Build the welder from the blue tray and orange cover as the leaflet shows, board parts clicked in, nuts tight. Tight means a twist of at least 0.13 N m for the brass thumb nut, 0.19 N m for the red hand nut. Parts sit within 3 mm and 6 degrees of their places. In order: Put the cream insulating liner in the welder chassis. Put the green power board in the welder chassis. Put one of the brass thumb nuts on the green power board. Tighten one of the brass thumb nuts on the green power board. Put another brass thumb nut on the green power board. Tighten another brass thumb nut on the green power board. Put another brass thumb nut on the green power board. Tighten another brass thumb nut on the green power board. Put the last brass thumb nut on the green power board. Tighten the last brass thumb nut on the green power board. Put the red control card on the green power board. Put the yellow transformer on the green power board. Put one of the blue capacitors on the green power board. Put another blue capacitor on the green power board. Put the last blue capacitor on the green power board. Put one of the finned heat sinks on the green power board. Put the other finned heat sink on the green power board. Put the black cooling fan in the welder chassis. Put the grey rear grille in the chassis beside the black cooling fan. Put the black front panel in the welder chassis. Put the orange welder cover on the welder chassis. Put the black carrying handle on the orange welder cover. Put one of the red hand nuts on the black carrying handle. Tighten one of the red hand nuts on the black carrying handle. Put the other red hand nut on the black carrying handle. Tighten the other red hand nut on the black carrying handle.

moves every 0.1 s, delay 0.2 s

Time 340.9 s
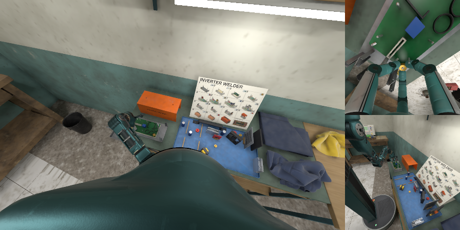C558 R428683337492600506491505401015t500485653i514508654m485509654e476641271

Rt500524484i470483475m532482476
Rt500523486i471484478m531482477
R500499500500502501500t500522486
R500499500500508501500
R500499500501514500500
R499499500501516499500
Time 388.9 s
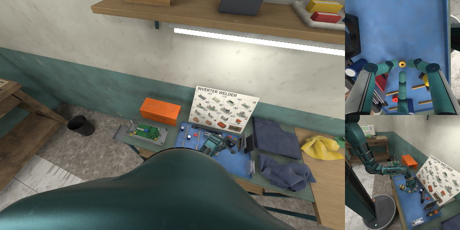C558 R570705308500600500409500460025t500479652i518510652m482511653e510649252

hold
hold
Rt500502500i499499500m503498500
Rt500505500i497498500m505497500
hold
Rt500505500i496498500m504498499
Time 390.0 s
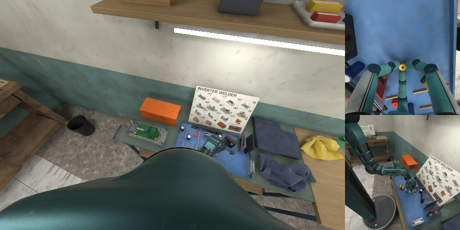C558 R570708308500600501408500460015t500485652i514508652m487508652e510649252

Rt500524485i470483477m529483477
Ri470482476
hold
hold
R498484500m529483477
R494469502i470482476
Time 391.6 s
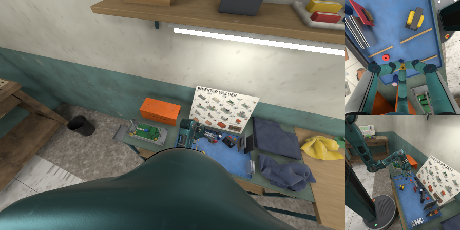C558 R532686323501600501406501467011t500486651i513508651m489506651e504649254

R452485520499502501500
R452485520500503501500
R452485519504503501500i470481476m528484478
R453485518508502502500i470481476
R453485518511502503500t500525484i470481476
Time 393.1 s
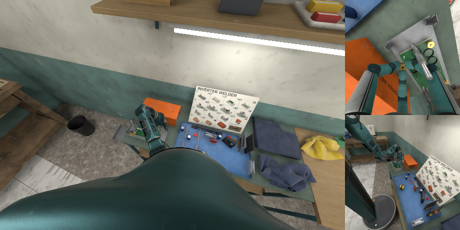C558 R474694345500600503403501477011t500486651i513508651m489506651e485640280

R500502500i470480475
R500500500i470480475
Ri471480475m528483477
Rt501524485i471481476m528484478
Ri472481477m527484479
Ri472481477
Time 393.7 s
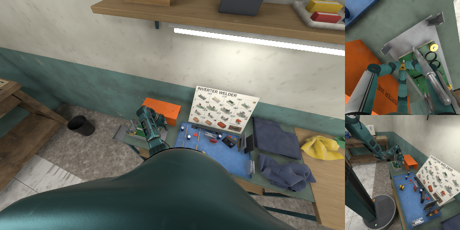C558 R474698346500600501403500477011t500486651i513508651m489506651e485639281

Rt501523485i472481477
Ri472481477
R499502499i473481477
R499504498500500499500i472480477
R499504499t501524485i471480476m528484478
R500504500t501525484i471480475m529483477
R500504500t501525484i471480475
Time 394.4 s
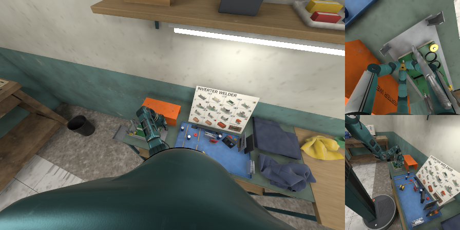C558 R474699345500600501403500477011t500486651i513508651m489506651e485639281

R500503500t501525484i471480475
R500502500t501525484i471480475
Rt501524484i471480475
Rt501524484i471480475
Rt501524484i471479475
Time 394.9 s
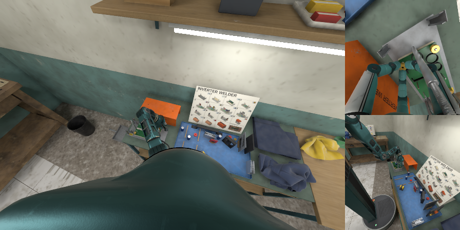C558 R474701345501600501403501477011t500486651i513508651m489506651e485639281

Ri470479475
Rt501525484i470479474m530483476
Rt501526484i469479473m530482475
Rt501526484i469478473
Rt501526483i469478473
R500502500t501526483i470479473
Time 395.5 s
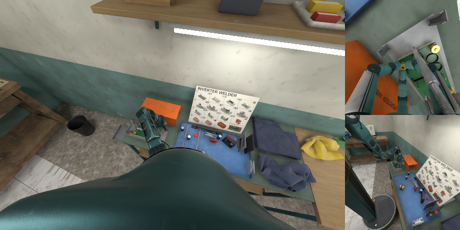C558 R474701345501600501403501477011t500486651i513508651m489506651e485639281

R500504500t501525484i470479474m529483476
R500504500t501525484i470479474
R500504500t501525484i470479474
R500505500t501525484i470479474
R500504500t501525484i470479474
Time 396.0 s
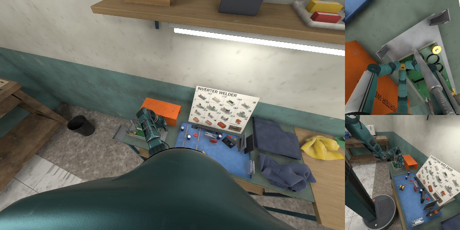C558 R474702345501600501403501477011t500486651i513507651m489506651e485639281

R500500500t501525484i470478474
Rt501526483i470478473
Rt501526483i470478473
Rt501526483i470478473
Rt501526483i470478473
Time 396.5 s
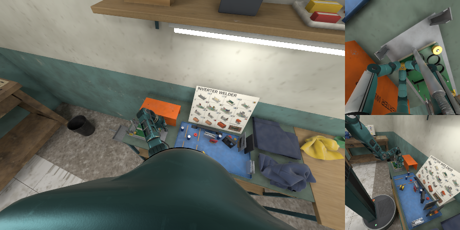C558 R474703345501600501403501477011t500486651i513507651m489506651e484639282

Rt501526483i470478473
Rt501525485i470480475m528484478
Rt500512494i485489490m515491491
Rt500499500i499500500m501500500
Ri501500500m499500500
Rt500499500i501501500m499501500
Rt500499499i501501499m499501499
Rt500498499m499501499
Ri501501500
Rt500499500
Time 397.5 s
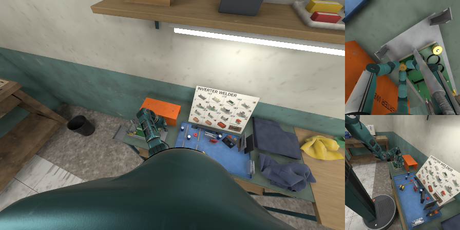C558 R474703345501600501403501477017t500483651i516509651m487508651e484639281

hold
Rt500499501m497502501
Rt500498501i501501501m496502501
Rt500498501m496502501
Rt500498501i502501501
R500497500
R500492500e501492500
R501489499e500487500
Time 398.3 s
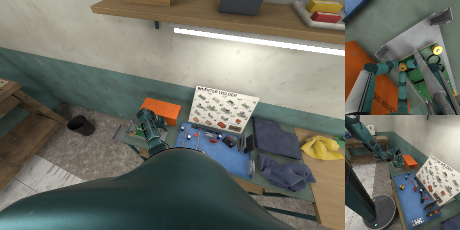C558 R474703345501600501403501477023t500480652i517510652m483510652e484639281

R500491500e500489500
hold
R500499500
hold
hold
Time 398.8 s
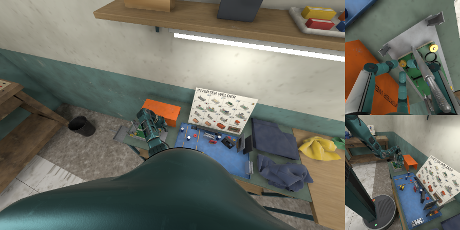C558 R474703345501600501403501477025t500479652i518510652m482510652e484639281

R500485500
R500469500t500501500i499499500m501500500
R500458500504500502500t500505498i494496497m506497497
R501453499508499503500t500501500i499499500m501500500
R501457498507497502500t500505498i493496497m507496497
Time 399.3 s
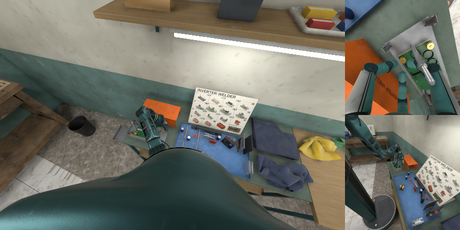C558 R474698345501600501403501477025t500479652i518510652m482510652e485639281

R501466499503495501500t500498501i502501502m498501502
R500482501497491499500t500504499i495497498m505497498
R500495502493488498500t500497502i504502502m496502502
R500501502493485498500
R500502501495484499500
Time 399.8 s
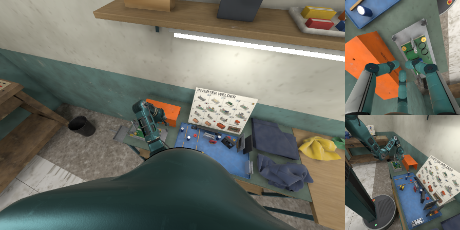C558 R474677345497600508405500469016t500483651i514508651m486508651e486640279

R500502499497483500500
R500502499499483501500
R501502500500483502500
R501503500500482502500
R500505500500482502500
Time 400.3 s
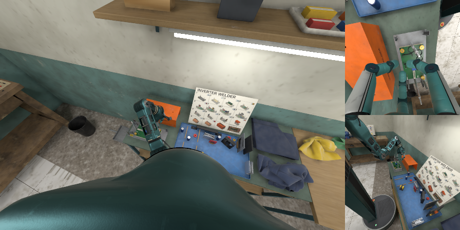C558 R474678345498600499419497442022t500481653i517510652m483510652e487641279

R500505500501483502500
R500505500501483502500
R500504500501483502500
R500504500500483502500
R501505499500483502500
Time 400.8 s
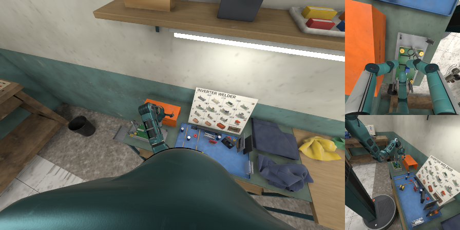C558 R474680345495600498443495418022t500481653i517510652m483510652e490643274

R501505500501482502500
R500505500501482502500
R500505500501483502500
R500507500501484502500
R500518499501488502500
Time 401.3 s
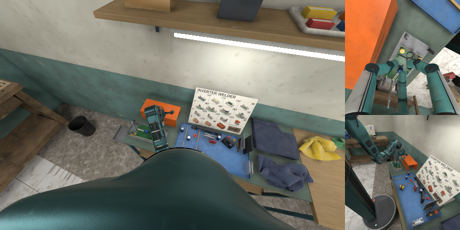C558 R474682345493600496471494405022t500481653i517510652m483510652e493645271

R501529499501492502500
R500534500
R500534500500499500500
R500528500
R500519500
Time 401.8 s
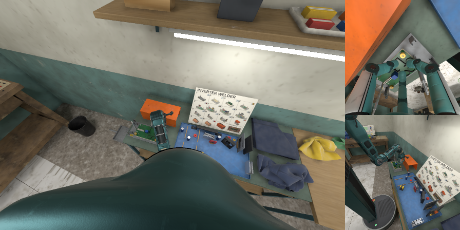C558 R474694345490599495494495400022t500481653i517510652m483510652e496646267

R500510500
hold
hold
hold
hold
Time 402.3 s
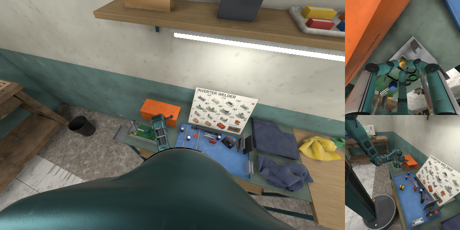C558 R474703345491599495494495400022t500481653i517510652m483510652e496646267

R501503500
R501506500
R501506500501500500500
R501506500501498500500
R500506500500495500500
R500504500500493500500
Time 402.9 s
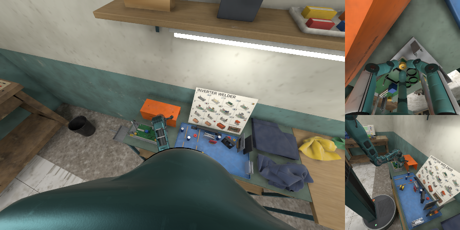C558 R474705345491599496494495400022t500481653i517510652m483510652e496646266

R500502500
hold
hold
Rt500503500i498499500m502499500
Rt500503499i497498499m502499499
Rt500507497i493496497m507496497
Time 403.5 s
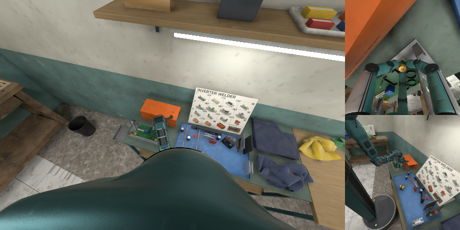C558 R474707345491599495501495400022t500481653i517510652m483510652e496646266

Rt500501500i499500500m501500500
Rt500504499i496498498m505497498
Rt500506498i493496496m509495496
R500500500500503500500t500506497
R500500499500520500500t500506497i493496496
R500500499500534499500t500504498i495497498m507496497
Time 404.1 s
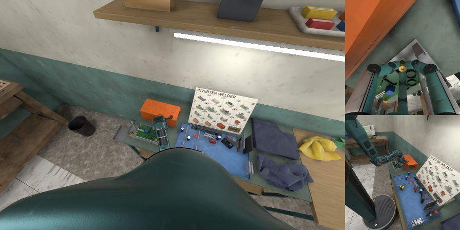C558 R474707345491599495501495400015t500485652i513508651m485509652e496646266

R500500499501525499500t500501500i498499499m502499499
R500499499502505499500t500499500i501500500m499500500
R500500499501480500500t500498500m499501500
R500500500501465500500t500499500i500500501m501499499
R501500500502475500500t500504499i495497498m505497498
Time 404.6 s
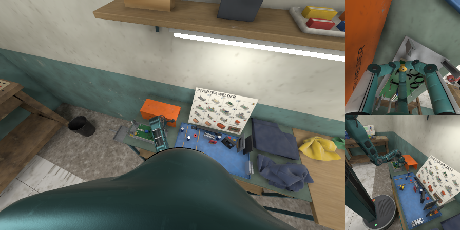C558 R474707345490599498469495405015t500485652i514508651m485509652e495646267

R501500499502495500500t500508497i491495495m510494495
R501500499500519500500t500509497i490494495m511493495
R500500499500535500500t500504498i495497497m507496497
R500500499501526500500t500501500i499499500m502499499
R500500499501505500500t500498500i501500500m499501500
